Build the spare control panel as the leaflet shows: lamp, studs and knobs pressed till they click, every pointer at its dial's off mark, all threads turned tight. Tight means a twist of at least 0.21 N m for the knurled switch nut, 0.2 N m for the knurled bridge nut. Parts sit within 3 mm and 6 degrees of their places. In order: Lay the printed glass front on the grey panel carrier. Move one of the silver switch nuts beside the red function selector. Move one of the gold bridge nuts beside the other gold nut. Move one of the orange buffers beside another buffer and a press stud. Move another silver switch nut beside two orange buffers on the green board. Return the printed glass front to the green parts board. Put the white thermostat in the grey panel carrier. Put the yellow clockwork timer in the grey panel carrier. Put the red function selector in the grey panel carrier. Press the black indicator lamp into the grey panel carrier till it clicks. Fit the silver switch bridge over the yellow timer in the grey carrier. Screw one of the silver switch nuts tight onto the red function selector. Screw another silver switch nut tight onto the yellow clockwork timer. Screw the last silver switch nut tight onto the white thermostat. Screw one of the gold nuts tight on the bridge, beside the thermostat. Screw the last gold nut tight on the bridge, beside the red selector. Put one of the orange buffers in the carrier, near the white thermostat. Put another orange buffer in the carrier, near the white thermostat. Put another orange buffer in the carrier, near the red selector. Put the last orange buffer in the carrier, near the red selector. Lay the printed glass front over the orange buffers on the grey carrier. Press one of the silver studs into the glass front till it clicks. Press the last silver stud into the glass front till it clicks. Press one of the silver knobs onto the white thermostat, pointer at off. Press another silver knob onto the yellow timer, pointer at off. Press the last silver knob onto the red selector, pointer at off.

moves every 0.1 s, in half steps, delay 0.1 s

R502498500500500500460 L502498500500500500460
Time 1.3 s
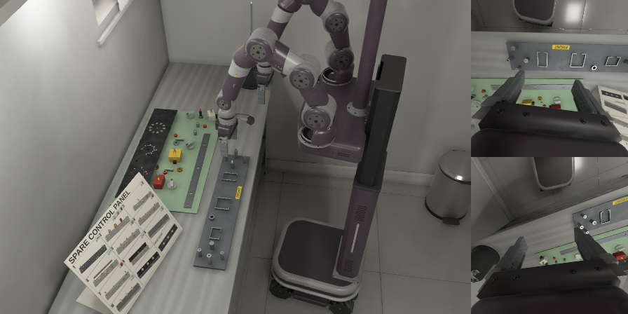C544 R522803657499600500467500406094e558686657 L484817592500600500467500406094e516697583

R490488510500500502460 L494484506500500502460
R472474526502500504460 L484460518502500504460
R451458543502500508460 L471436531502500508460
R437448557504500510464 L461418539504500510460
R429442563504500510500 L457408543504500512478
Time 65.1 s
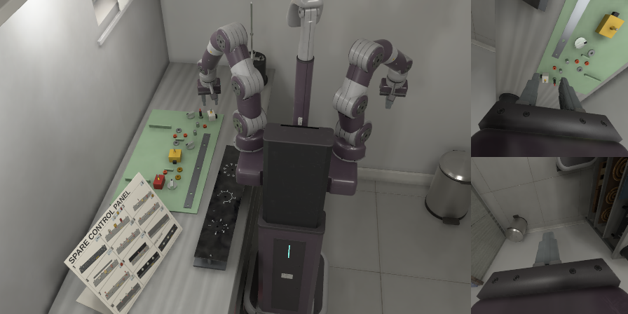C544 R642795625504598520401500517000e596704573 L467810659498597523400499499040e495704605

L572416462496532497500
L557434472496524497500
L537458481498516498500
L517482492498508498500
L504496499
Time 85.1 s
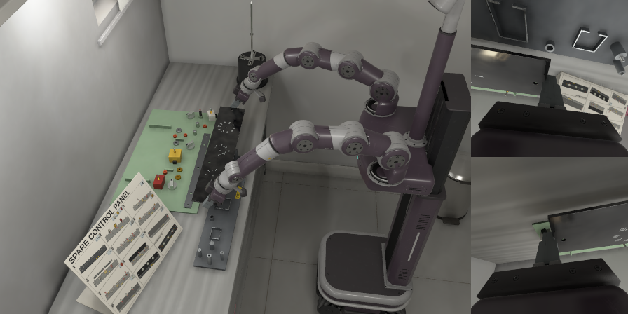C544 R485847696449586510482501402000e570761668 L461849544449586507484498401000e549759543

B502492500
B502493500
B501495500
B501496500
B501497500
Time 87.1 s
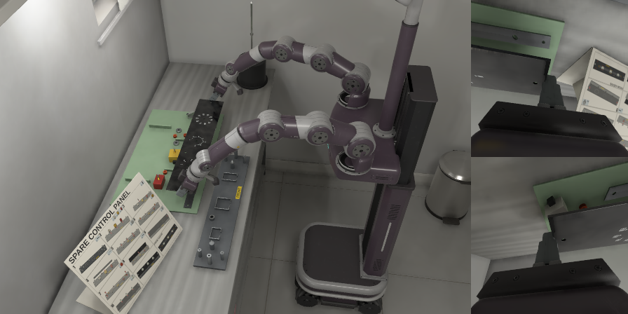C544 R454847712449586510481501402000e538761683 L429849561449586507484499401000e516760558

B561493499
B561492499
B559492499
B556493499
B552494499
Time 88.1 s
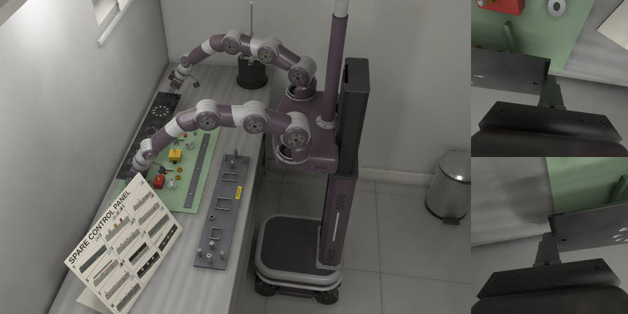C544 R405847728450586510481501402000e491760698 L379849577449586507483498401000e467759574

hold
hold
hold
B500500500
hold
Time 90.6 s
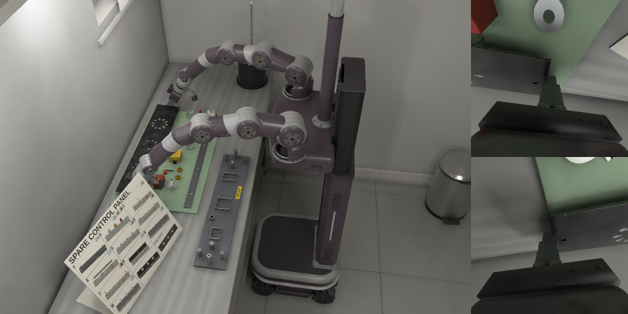C544 R404865725449585511480501402000e486774698 L378867575449586507484499401000e463774573

R499502482 L506504517
R499504482 L506504517
R501506482 L506506517
R501510482 L506510517
R502498500500500500500 L502498500500500500500
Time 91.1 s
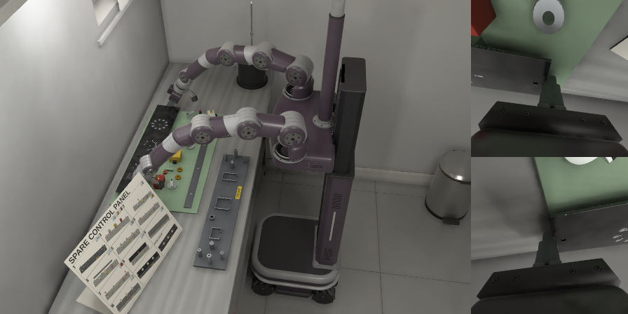C544 R404866725449585512480502402000e486776698 L378868575448585507484498401000e463776573

hold
hold
L504494503
hold
R502494498 L502494500
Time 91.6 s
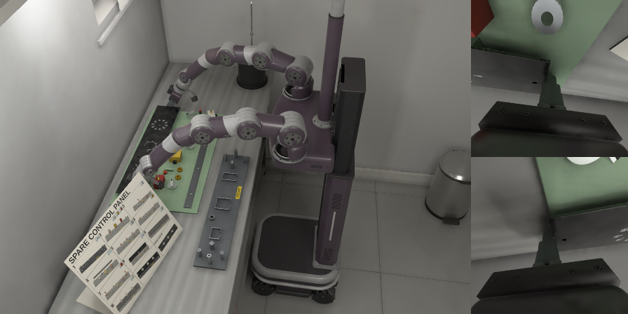C544 R404866726450585512480502402000e486776698 L378868574448585507484498401000e463775573

R504494503 L503494496
R503494505 L501494492
R505496507 L501496490
R503498507
L503498496
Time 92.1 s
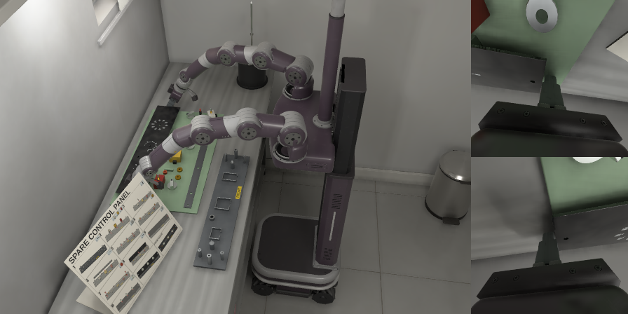C544 R404866727449585512480502402000e486776699 L378868573448585507484498401000e463776572

R502498502
hold
hold
R504474499 L502474498
R508450499 L508450499
R531432494500500498500 L531434494500500498500
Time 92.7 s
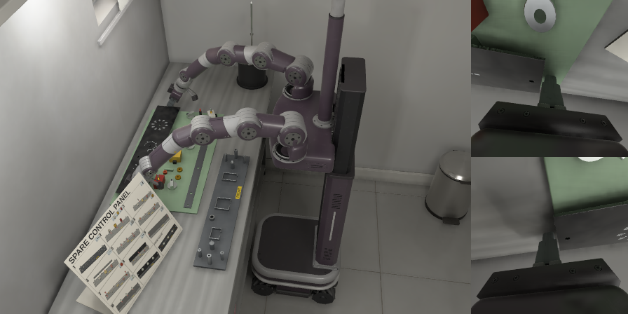C544 R404863727449585512480502402000e487771699 L377865573448585507484498401000e464771572

R560432490499500494500 L558430488499500494500
R585428488497500492500 L584428480499500492500
R603432484495500489500 L602430476499500490500
R613434484495498489500 L611432475499502490500
R613436484497498490500 L611434475500502488500
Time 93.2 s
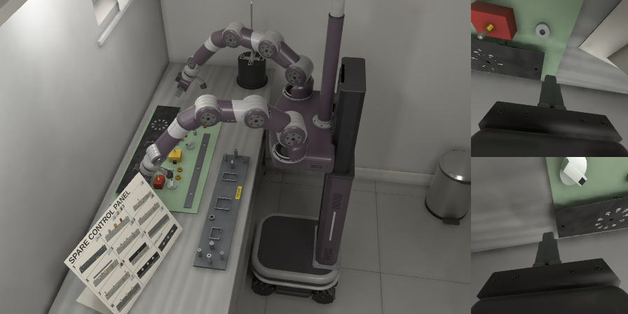C544 R422846724454588511480501402000e498745697 L396847569453588506484498401000e474744569

R613436484498500488500 L611436473498500488500
R613436484496500487500 L613436474498500486500
R613436484496500487500 L613436474500500486500
R613436484496498487500 L613434474500500488500
R613434484496498487500 L611434473498500488500
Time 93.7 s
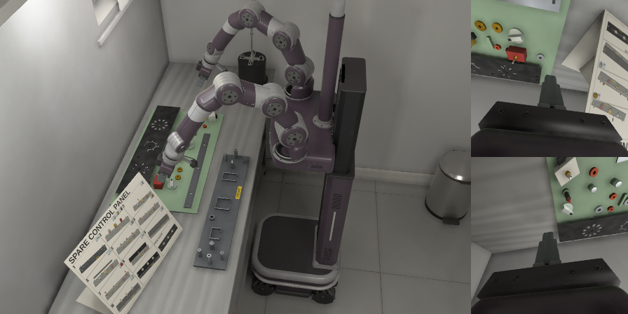C544 R451829721461592508481501402000e517723692 L423830563461592506484499401000e494722567

R613434484496500487500 L613434474498502488500
R613436484498500488500 L611434473498500488500
R613436484498500488500 L611436473498500486500
R611436484496500485500 L611436473498500486500
R611436484496500485500 L611434475498500486500
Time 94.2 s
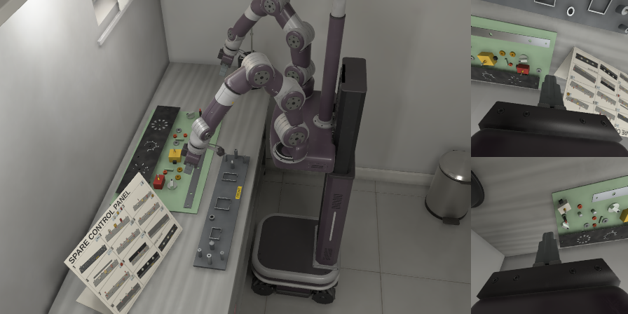C544 R480812716469595506482501402000e540708682 L451812556469595505483500401000e519707568

R611434486498500488500 L609432475498500488500
R609436485498500488500 L607436475498500488500
R591448487497498490500 L590448478500500488500
R566462491497500490500 L565462485499500490500
R533480497e516500484 L533480493e521486511
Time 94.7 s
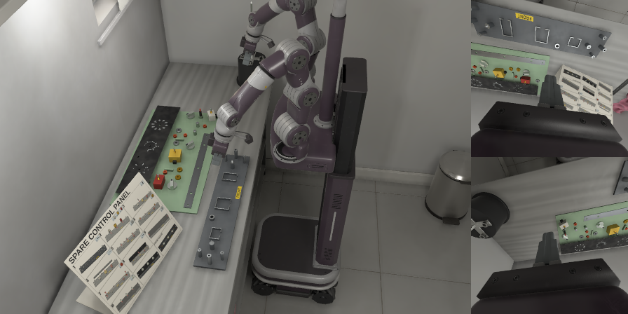C544 R506796713477597504483500401000e559703668 L477797551477597504483500401000e542702575

R510494499e497480504 L510492497e502490500
R500500500
hold
hold
B500500501
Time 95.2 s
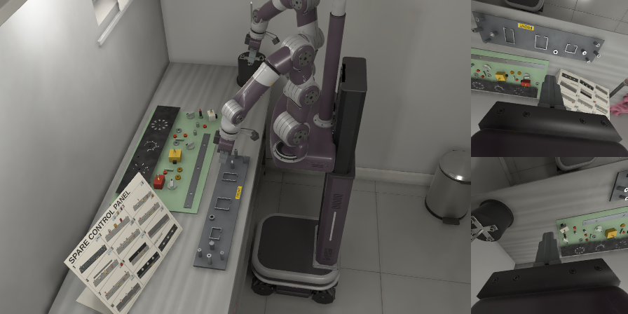C544 R508795713479598504482500402000e559701668 L479795550479598504483500401000e543701576

B497501508
B492503520
B487506535
B482508549
B477509561
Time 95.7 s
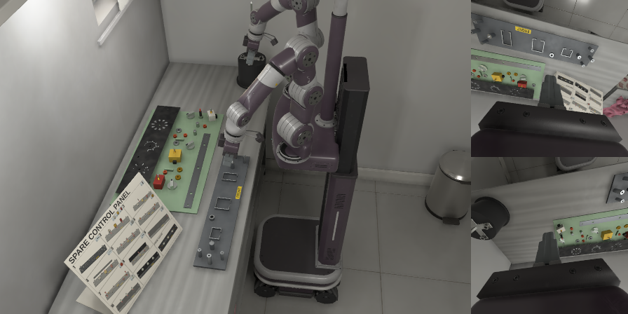C544 R505795707480598502489500401000e559701664 L488795542479598502490500401000e551701571

B474510569
B472510574
B471510576
B472510575
B474510570
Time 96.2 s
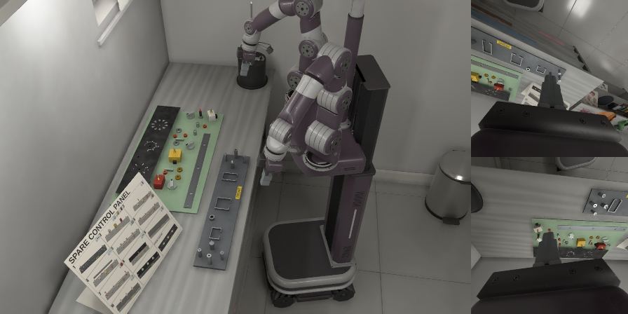C544 R498795681479598497515500401000e561701655 L524795518479598497516500401000e578701562

B477509562
B481508552
B486506539
B491503524
B497501511
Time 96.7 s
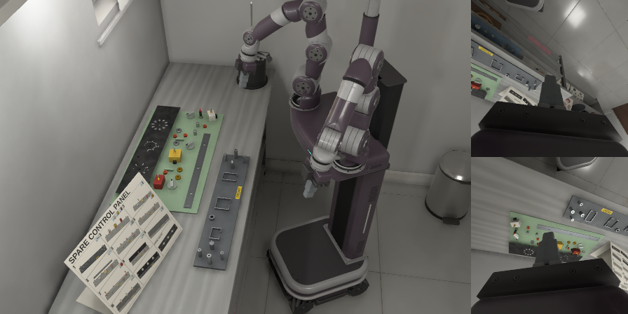C544 R498795662480598493534500406000e563701648 L554795507480598493534500406000e596701560

B501499510
L494500501 B505498522
B508497537
B510496551
B512495562
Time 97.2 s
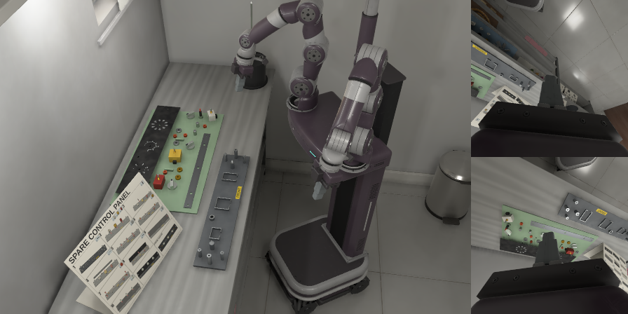C544 R491795654481598492542500409000e557701645 L560795504481598491542500409000e598701561

B513494570
B514493574
B514493576
B515494575
B514495570
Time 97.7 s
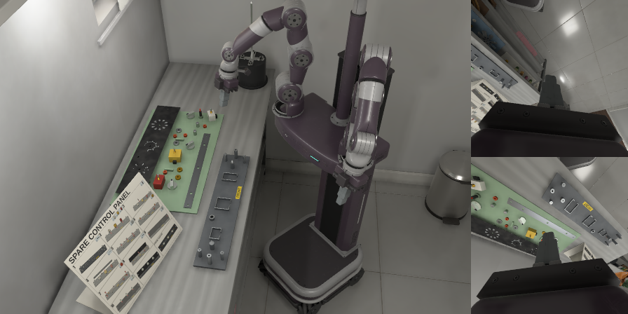C544 R475795626484598487563500423000e541701635 L580795499484598487564500423000e602701564

B512495562
R502498499 B509496551
B507497538
B504498523
hold
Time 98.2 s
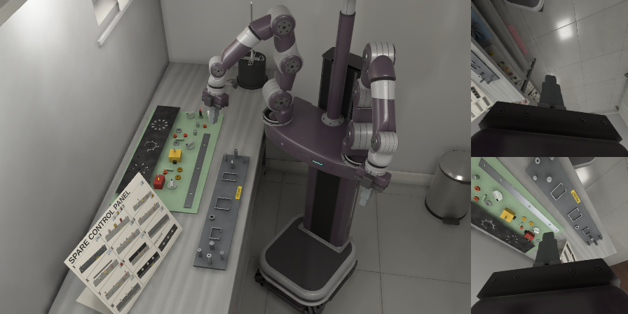C544 R469795603487598484577500436000e532701625 L596795498486598484577500436000e605701566

hold
hold
hold
hold
R496516534501520497540
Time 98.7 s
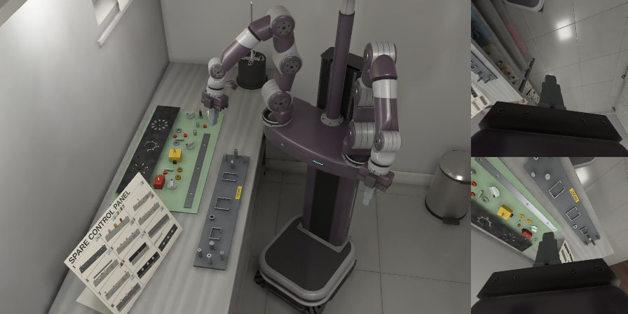C544 R469795603487598484577500437000e532701625 L597795499486598484578500437000e605701566

R493536571503542497540
R491552600503562497536
R491558615505572496500e455502505
R492562623506576493500e439506513
R492564625506576493500e426512526
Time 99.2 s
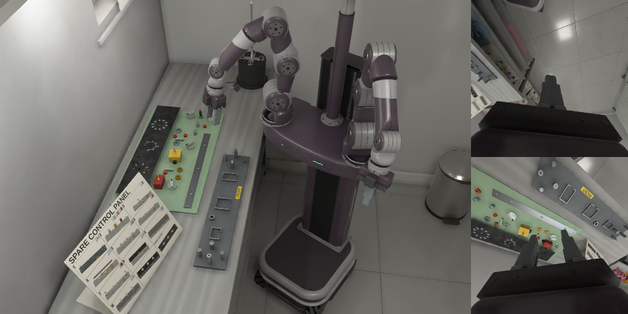C544 R467806624485599492541499409046e523702626 L597795499486598484578500437000e605700566

R492564625504576494500e423520538
R492562625503576492500e421526552
R492562625503576492500e424536564
R492562623503576492500e429542572
R494562622502578493500e437548580
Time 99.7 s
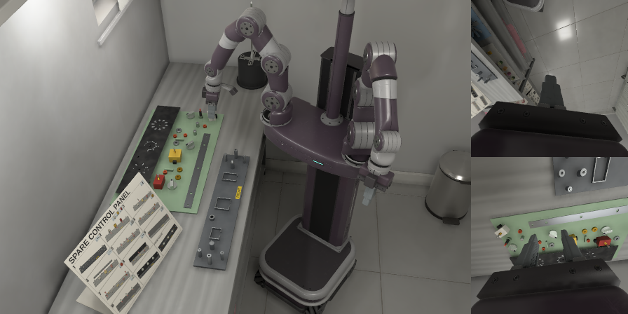C544 R464823656491600501475498403046e503709641 L596795499486598484578500437000e605700566

R494562622502578493500e445556585
R494562622500576496500e455562588
R494562622500576496500e462568590
R493562621499576496500e470572589
R493562614499574496500e477576584
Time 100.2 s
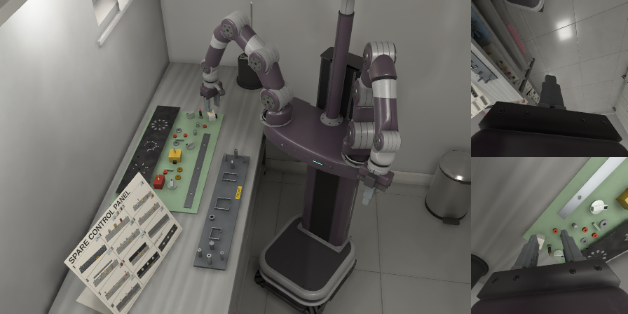C544 R462839688498600501419499441046e491726664 L596795499486598484578500437000e605701566

R494556590499558498500
R497544563499540498500
R498524533502522499500
R500508511503508501500
hold
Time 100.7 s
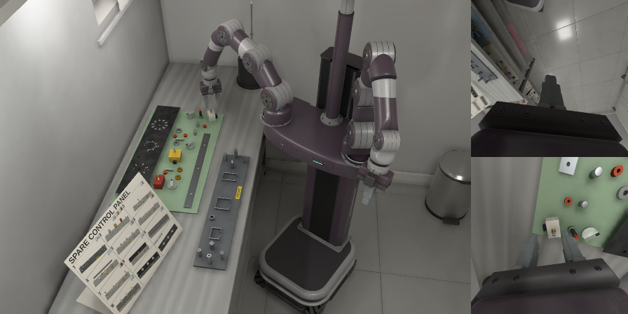C544 R460851705501600499403500476046e488738675 L596795499486598484578500437000e605701566

hold
hold
hold
hold
hold
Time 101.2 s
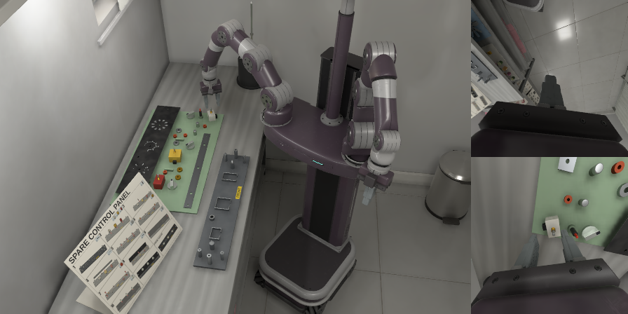C544 R460851705500600500403500476046e488738675 L596795499487598484578500437000e605701566

R500496496
R500496494
R499498496
hold
hold
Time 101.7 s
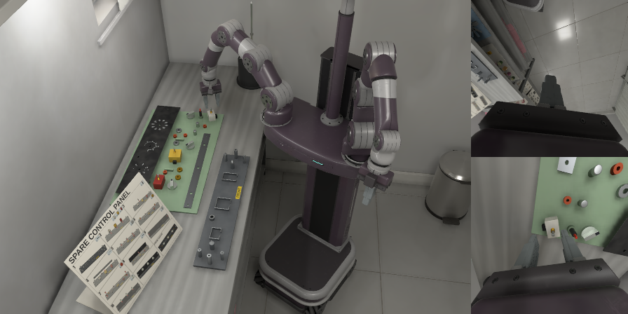C544 R460851705500600500403500476046e488737675 L596795499487598484578500437000e605701566

R494514496500502500500
R487532494502504499500
R490546495
R495548498
R499546498
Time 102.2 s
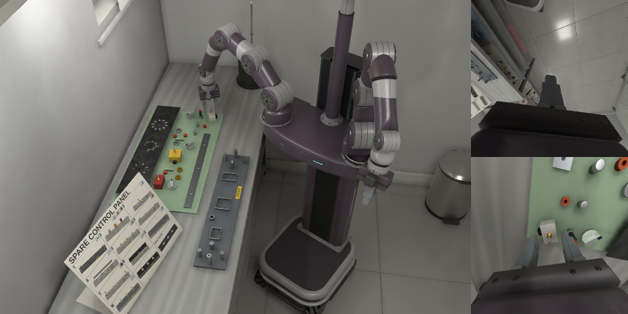C544 R458859704501600500402501478046e485744676 L596795499487598484578500437000e605701566

R502540499
R504524499
hold
hold
R501496497500500500460
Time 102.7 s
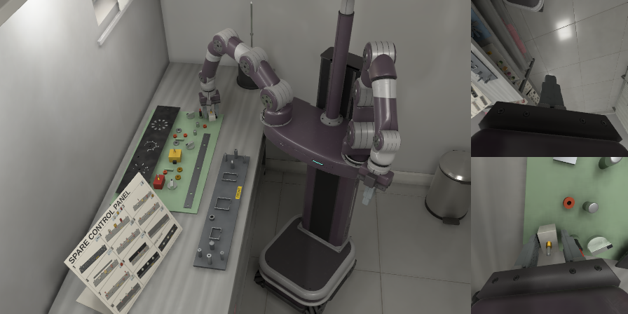C544 R458865705500600500403500478046e483749678 L596795499487598484578500437000e605701566

R501498497500500500460
R499498498500500500463
hold
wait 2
R502488499
R502476493
